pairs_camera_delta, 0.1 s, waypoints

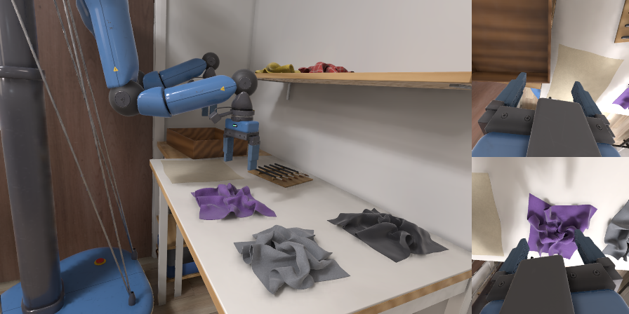R 11 12 809, -5 96 26, 66 23 -71, 94. L -120 -185 1208, -6 96 27, 41 28 -87, 94. Base. Camera 336, 8 -96 -25

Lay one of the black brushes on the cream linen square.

R: position x=+7 y=-11 z=+11 rotation rx=+1.3 ry=-6.2 rz=-3.6 | L: position x=-2 y=-3 z=-3 rotation rx=+0.6 ry=+7.6 rz=+1.0
